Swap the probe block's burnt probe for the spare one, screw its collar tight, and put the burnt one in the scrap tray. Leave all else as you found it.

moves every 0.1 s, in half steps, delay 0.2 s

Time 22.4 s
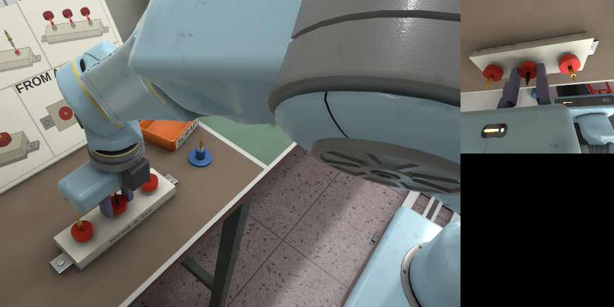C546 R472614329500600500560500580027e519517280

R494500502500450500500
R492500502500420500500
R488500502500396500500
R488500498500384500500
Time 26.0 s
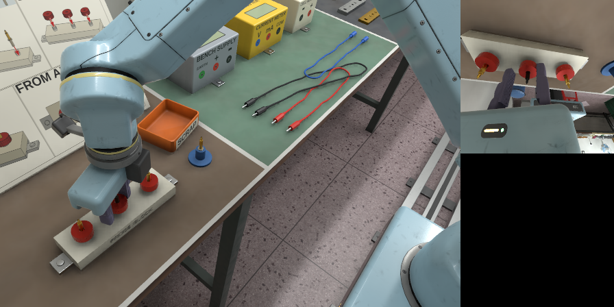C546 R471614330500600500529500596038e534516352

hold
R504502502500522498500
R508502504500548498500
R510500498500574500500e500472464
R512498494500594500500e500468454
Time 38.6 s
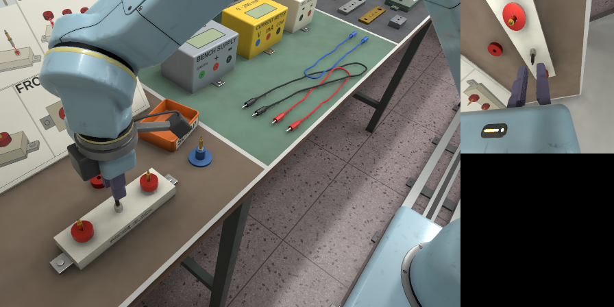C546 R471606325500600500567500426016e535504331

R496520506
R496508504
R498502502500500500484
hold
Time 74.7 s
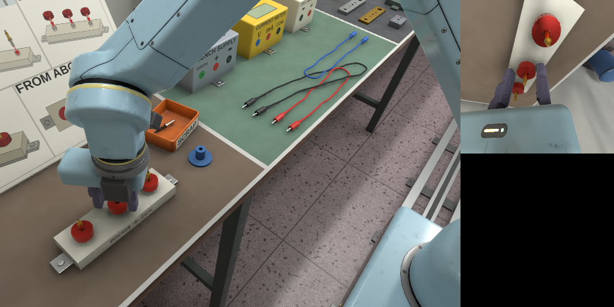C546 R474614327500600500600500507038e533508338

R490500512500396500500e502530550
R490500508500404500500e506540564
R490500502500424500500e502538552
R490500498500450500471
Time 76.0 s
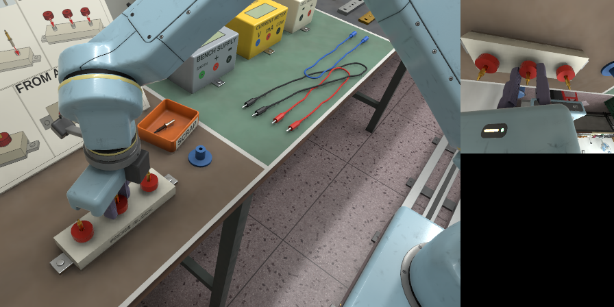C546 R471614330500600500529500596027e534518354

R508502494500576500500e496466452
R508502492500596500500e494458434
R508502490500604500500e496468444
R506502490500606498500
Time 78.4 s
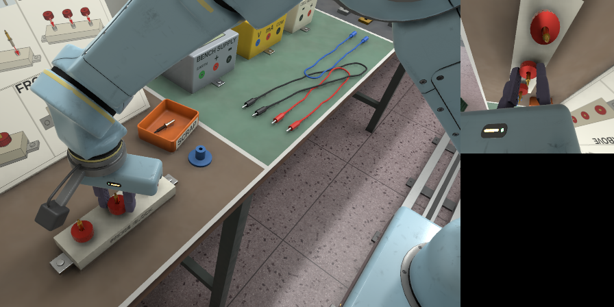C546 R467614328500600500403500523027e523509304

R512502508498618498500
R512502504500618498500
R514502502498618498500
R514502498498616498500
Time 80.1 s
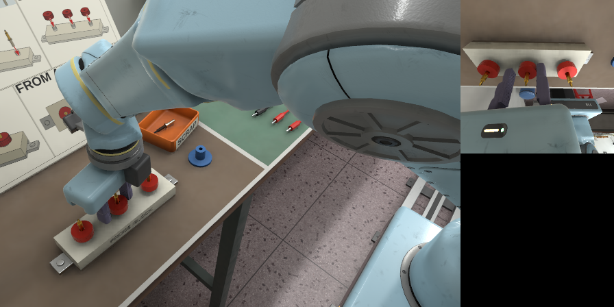C546 R471614331500600500537500593038e519516284

R482500498500382502500
R484500494500382500500
R486500490500382500500
R488498486500382502500
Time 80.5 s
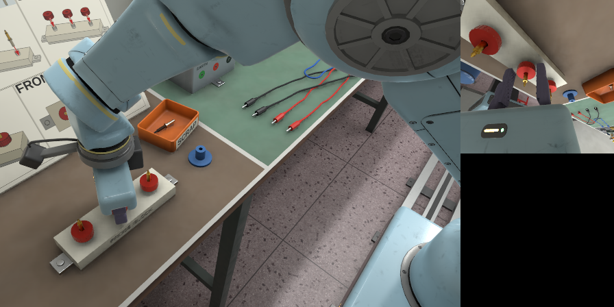C546 R468614331500600500454500589038e521512294

R492500484500382502500
R496500484502382500500
R498500484502384500500
R502500482500382502500
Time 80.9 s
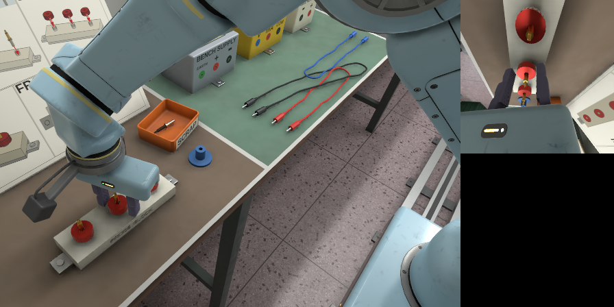C546 R466615328500600500402500519038e522510303

R508500484500384500500
R512500486500384500500
R512500488500382502500
R514500492500382502500
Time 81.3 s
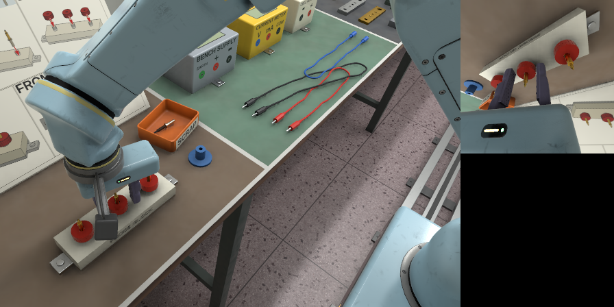C546 R467614324500600500423500437038e525508310

R518500494500384500500
R518500500502384500500
R518500504500382502500
R516500506500384502500
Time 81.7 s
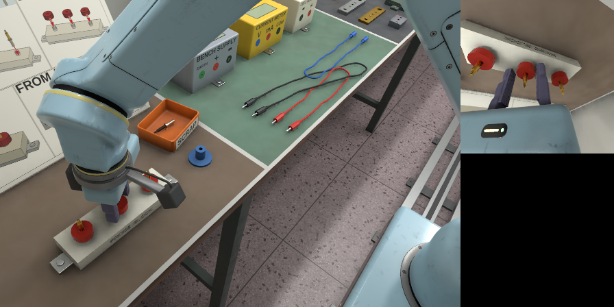C546 R470615322500600500501500400038e528506319

R514502510500384500500
R512502512500386500500
R508500516500386502500
R504498516500390502500
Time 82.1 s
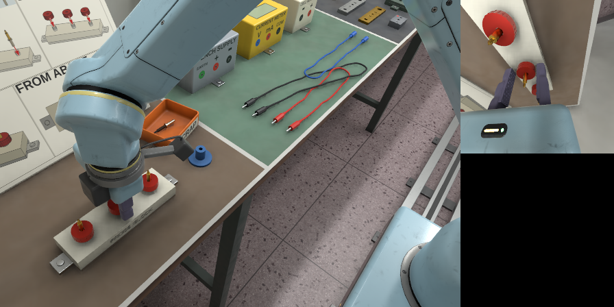C546 R473615324500600500578500437038e531506328

R502500514500392500500
R498502516500394500500
R496500516500394502500
R494500514500396502500
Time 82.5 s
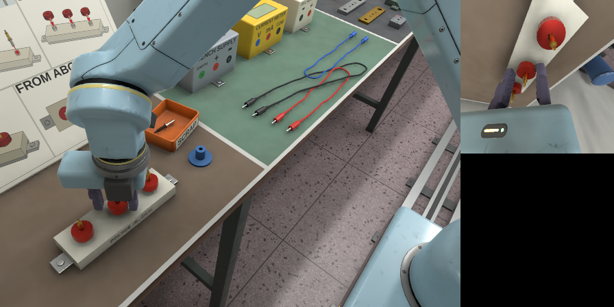C546 R474615327500600500599500515038e533509338

R492500510500398500500e504532554
R488500508500404500500e504544568
R488500506500424502500e502536548
R490500498500448500471e498520520
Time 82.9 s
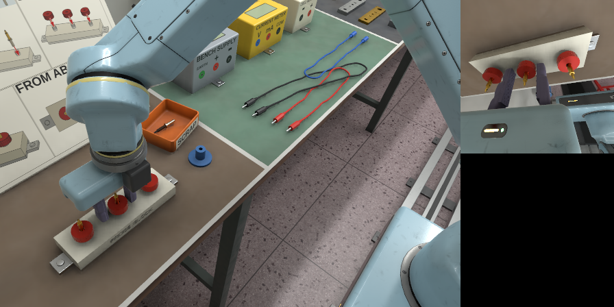C546 R472615330500600500559500581038e534514348

R496500496500472500500
hold
hold
hold
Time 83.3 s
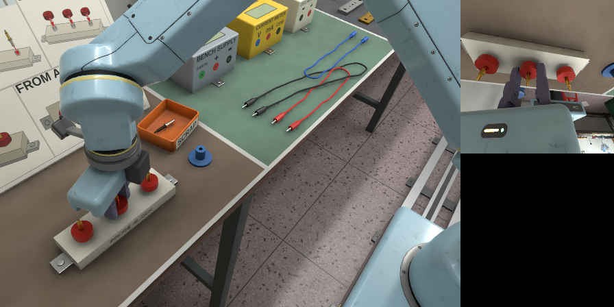C546 R471615330500600500528500596026e534519355

R500500502
hold
hold
R502500500500524500500
R504500498500550498500
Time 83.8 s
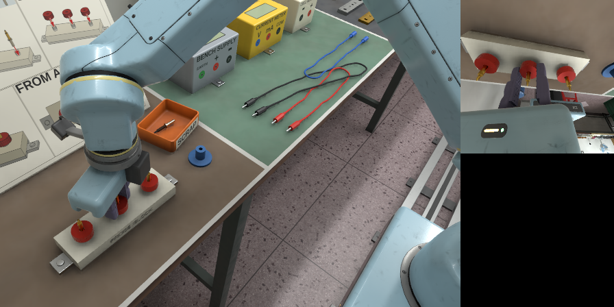C546 R471615330500600500528500596025e534519355

R506502494500576498500e494468454
R508502494500594500500e494458436
R506502492500606500500e494466444
R504502490500610498500e494478454
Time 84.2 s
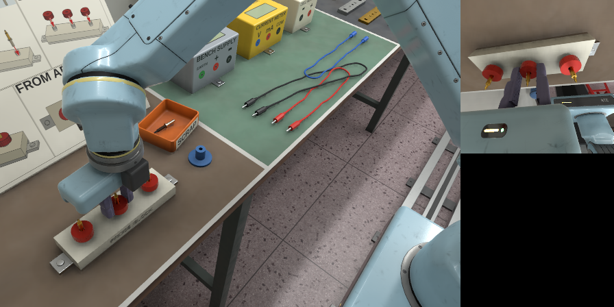C546 R472615329500600500565500576025e534515350

R502502490500610498500
R500502490500610498500
R498502490500610498500
R496502490500608498500
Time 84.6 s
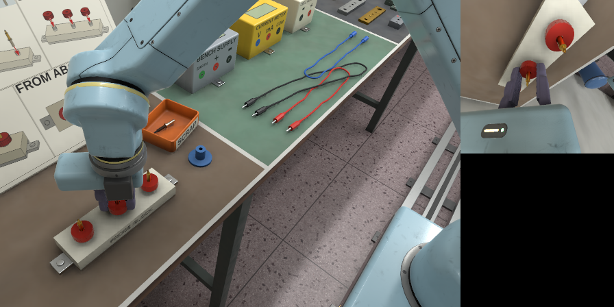C546 R473615327500600500600500504025e533510340

R494502492500610498500
R492502492500610498500
R490502494500610498500
R490502496498608498500
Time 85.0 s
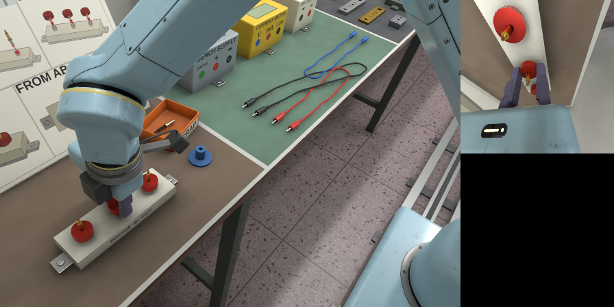C546 R472615325499600500571501429025e531507331

R488502498498608498500
R488502500498610498500
R488502504498610498500
R490502506498608498500
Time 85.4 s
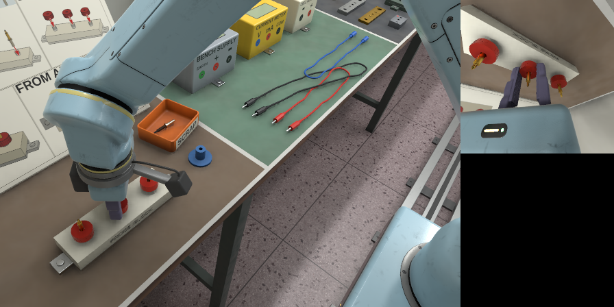C546 R470615324499600501497500400025e528506322

R490502508498610498500
R492502508498610498500
R494502510498608498500
R496502510498608500500
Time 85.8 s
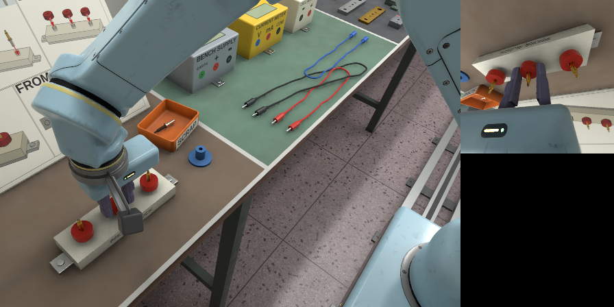C546 R467615325500600501424500435025e526507313

R500502512498608500500
R502502512498608500500
R504502510498608498500
R506502510498606498500
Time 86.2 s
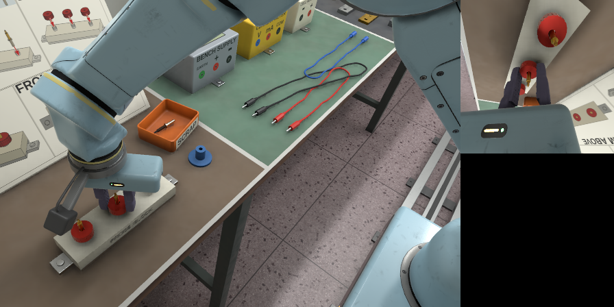C546 R467615327500600500401500512025e524509306

R506500508498596498500
R506500506500580498500
R506500504500560498500
R504500502500544500500
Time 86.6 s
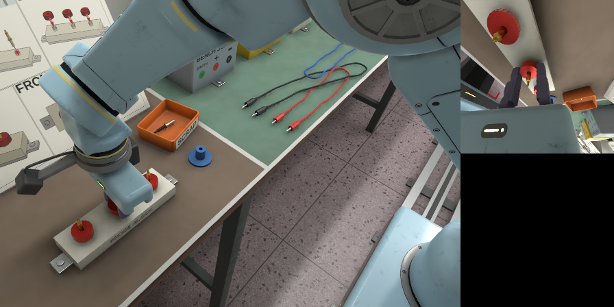C546 R468615329500600500441500581025e521511297

R504500502498536500500
R504500500498534500500
R504500500498536500500
R504500500498536500500
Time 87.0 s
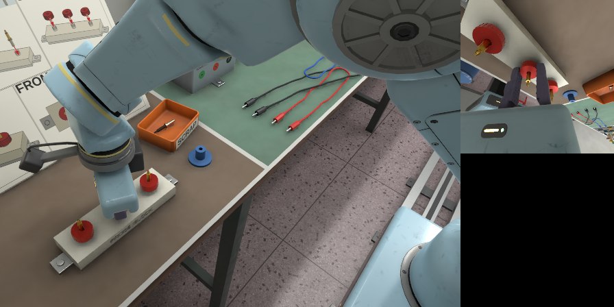C546 R469614330500600500465500594025e521512294

R504500500498534498500
R504500500498534498500
R504500500500534500500
R504500500500534500500
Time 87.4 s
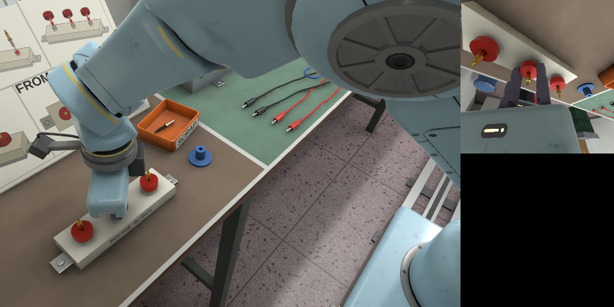C546 R470614330500600500490500600025e521513291

R502500500500528500500
R502500500500520500500
R500500498500514500500
R500500498500514500500
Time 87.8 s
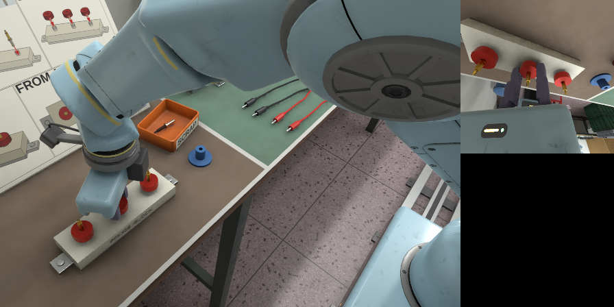C546 R470614330500600500513500599025e520514288

R500500500500496500500
hold
hold
hold
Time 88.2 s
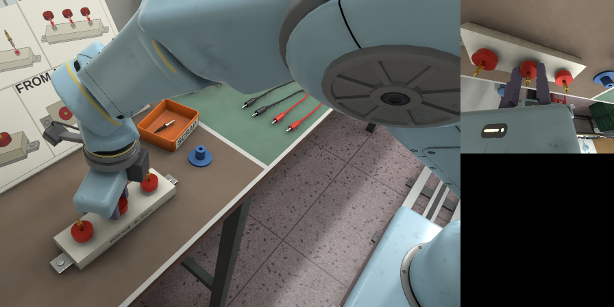C546 R470614330500600500514500599025e520514287

hold
R500500500500498500512
hold
hold
hold
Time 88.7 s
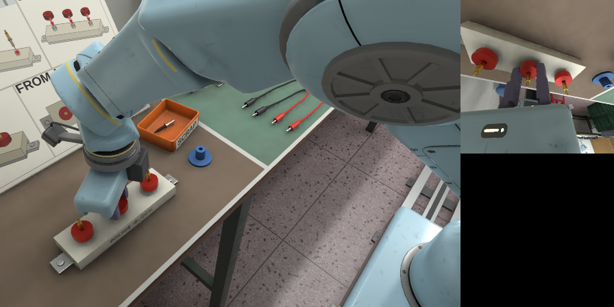C546 R470614330500600500513500599027e520514287

R500500502
R500500504
R500494506
R502484504
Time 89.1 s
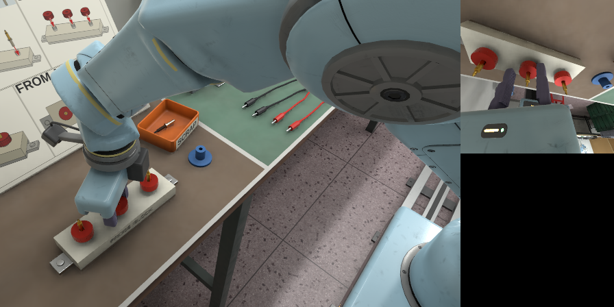C546 R470614330500600500513500599037e520514288

R502468502
R500450500
R500436498500500500535
R506426494
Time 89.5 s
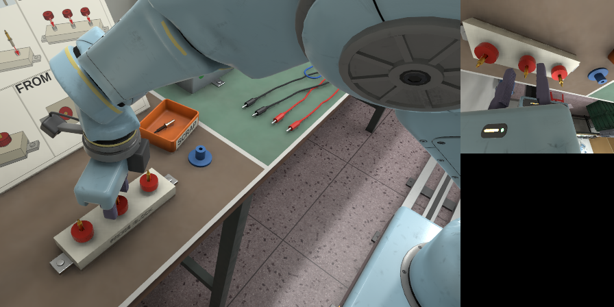C546 R471608331500600500513500599037e523511288

R512424490
R516432488
R514450488
R510466490
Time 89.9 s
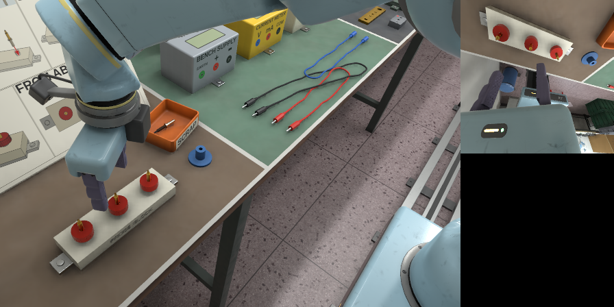C546 R472594329499600500513500599067e529505287

R508478494
hold
hold
hold
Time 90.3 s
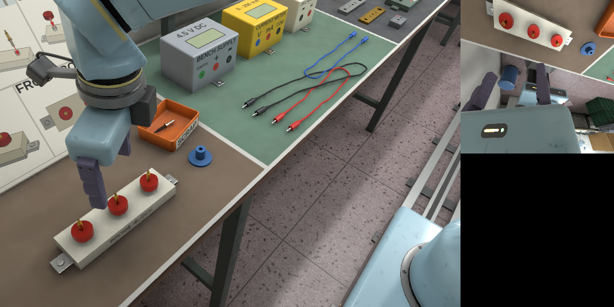C546 R475587328500600500513500599072e535500286

hold
hold
hold
hold
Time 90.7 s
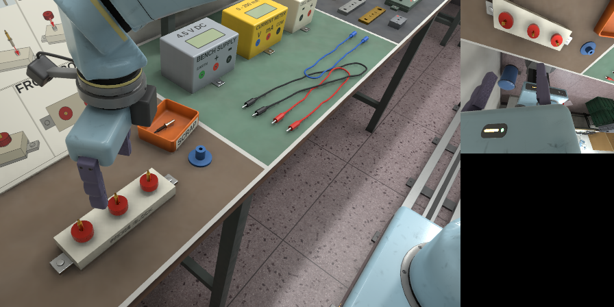C546 R475587328500600500513500599072e535500286

hold
hold
hold
hold
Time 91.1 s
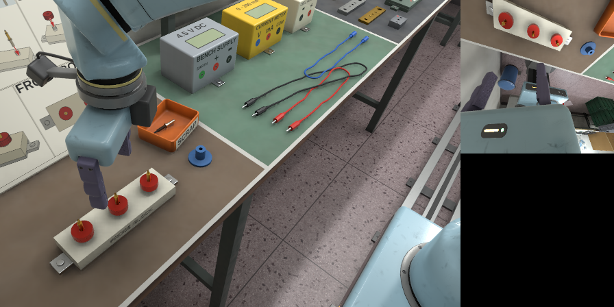C546 R475587328500600500513500599072e535500286

done
